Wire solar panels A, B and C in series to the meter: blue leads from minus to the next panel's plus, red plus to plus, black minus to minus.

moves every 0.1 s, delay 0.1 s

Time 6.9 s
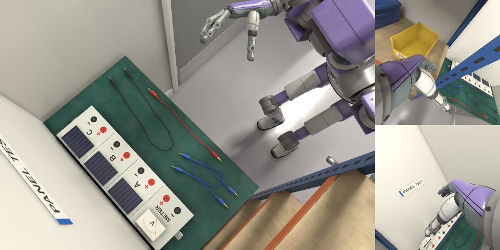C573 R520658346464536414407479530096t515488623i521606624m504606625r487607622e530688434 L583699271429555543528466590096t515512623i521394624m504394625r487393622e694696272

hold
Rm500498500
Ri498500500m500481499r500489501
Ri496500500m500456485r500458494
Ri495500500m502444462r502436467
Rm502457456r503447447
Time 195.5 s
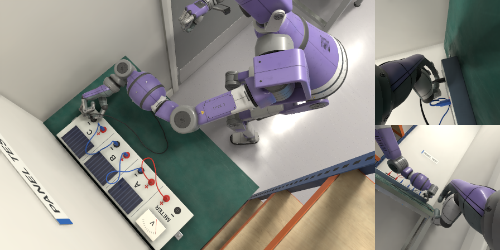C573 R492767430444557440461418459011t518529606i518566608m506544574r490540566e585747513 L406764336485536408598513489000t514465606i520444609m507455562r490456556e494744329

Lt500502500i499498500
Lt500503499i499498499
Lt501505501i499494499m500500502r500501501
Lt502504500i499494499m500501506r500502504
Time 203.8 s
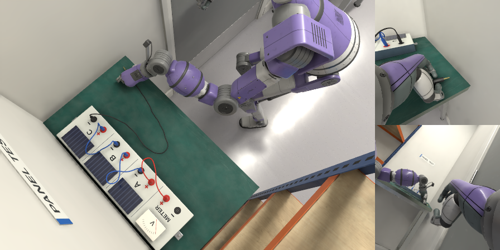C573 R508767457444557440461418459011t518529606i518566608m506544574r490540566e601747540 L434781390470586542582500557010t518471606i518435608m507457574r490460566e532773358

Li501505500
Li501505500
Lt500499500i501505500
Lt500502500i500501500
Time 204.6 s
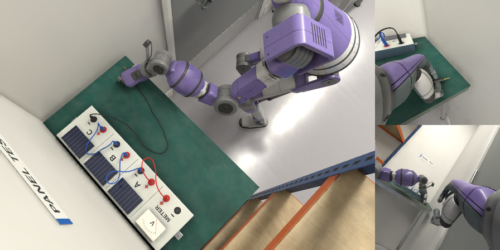C573 R508767457444557440461418459011t518529606i518566608m506544574r490540566e601747540 L434781390470586542582500557002t518466606i519443607m507457573r490460565e532773358

Lt500496499i500504499m500500497r500500497
Lt500498500i500503500m500500497
Lm500500497r500500497
Lm500500497r500499498
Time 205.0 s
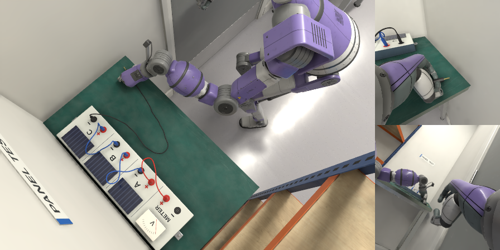C573 R508767457444557440461418459011t518529606i518566608m506544574r490540566e601747540 L434781390470586542582500557001t518465606i519443607m507457569r490460561e532773358

Lm500500497r500499498
hold
hold
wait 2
L500499500t500495498i501506497m500499500r500499500
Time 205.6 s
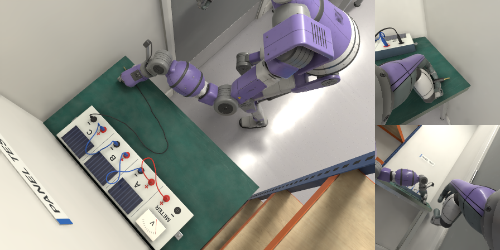C573 R508767457444557440461418459011t518529606i518566608m506544574r490540566e601747540 L434781390470586542582500557001t518466606i518443608m507457566r490459558e532773358

L500497500t501491495i502510494
L500494500t501489494i502511493m500499499r500499499
L500491500t501488494i502511494m500499498r500499498
L500487500
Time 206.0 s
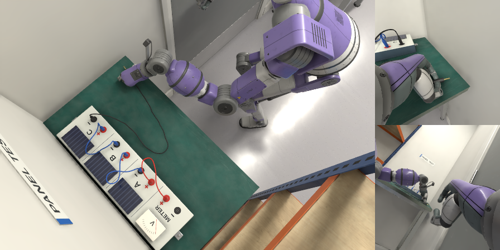C573 R508767457444557440461418459011t518529606i518566608m506544574r490540566e601747540 L434779390470586542582500557001t518465606i519444608m507455565r490458558e532773358

L500482500m500500498
L500480500
L500480500
L500483500
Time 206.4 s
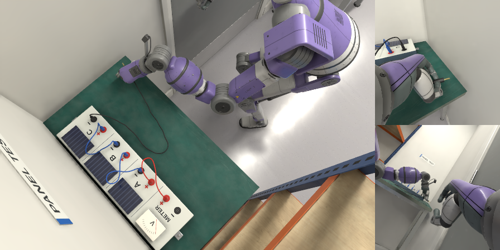C573 R508767457444557440461418459011t518529606i518566608m506544574r490540566e601747540 L434771390470586542582500557001t518465606i519444608m507455563r490457556e529770358

L500487500
L500492500
L500496500
L500498500
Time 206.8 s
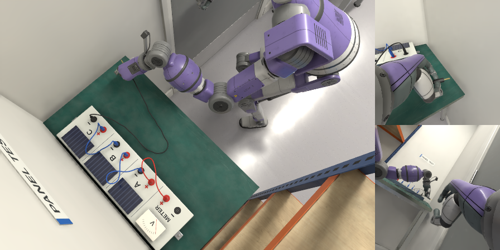C573 R508767457444557440461418459011t518529606i518566608m506544574r490540566e601747540 L434766390470586542582500557001t518465606i519444608m507455563r490457556e527768358

hold
hold
L502498494497502500500
L505497487494504501500e503497484
L508496480490506501500
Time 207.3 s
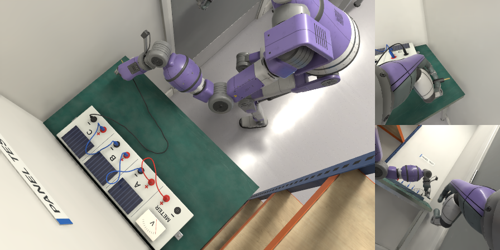C573 R508767457444557440461418459011t518529606i518566608m506544574r490540566e601747540 L435766389471586541583501556001t518465606i519444608m507455563r490457556e526768357

L511496474487508501500
L513495471485509502500
L514495470484509502500
L514494469483510501500
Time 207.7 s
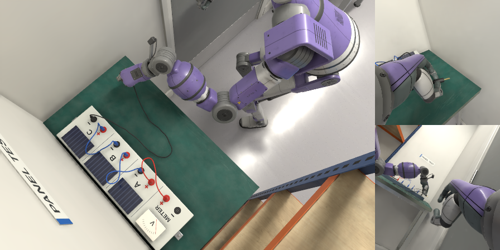C573 R508767457444557440461418459011t518529606i518566608m506544574r490540566e601747540 L439764378472592528588513545001t518465606i519444608m507455563r490457556e530766347

L513494469484510501500
L513495469484509502500
L514495469484509502500
L514495469484510501500
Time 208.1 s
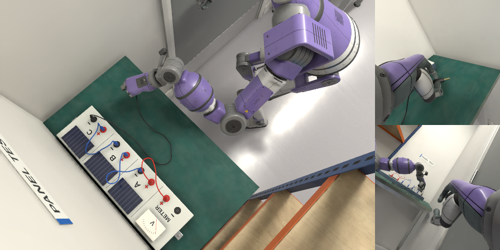C573 R508767457444557440461418459011t518529606i518566608m506544574r490540566e601747540 L445762363472596508593525527001t518465606i519444608m507455563r490457556e536763334

L514495469484510501500
L514495468484510502500
L514495468484509502500e527482470
L514496468484509502500
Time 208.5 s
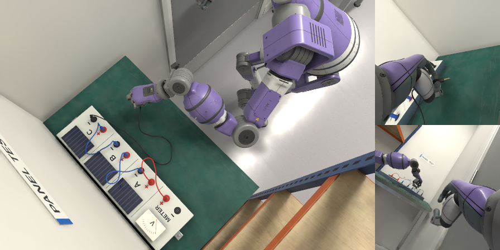C573 R508767457444557440461418459011t518529606i518566608m506544574r490540566e601747540 L451759349469594488595532505001t518465606i519444608m507455563r490457556e546758321

L515496468484509502500
L515496469484510501500
L514495468484510501500
L514495468484509502500
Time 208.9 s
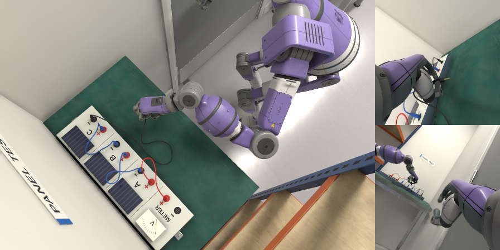C573 R508767457444557440461418459011t518529606i518566608m506544574r490540566e601747540 L457757334463588470593533484001t518465606i519444608m507455563r490457556e559748309

L515496468484509502500
L515496469483510502500e533481489
L514497469484510501500e529502498
L514498467484509501500t502487493i503513492e528509502
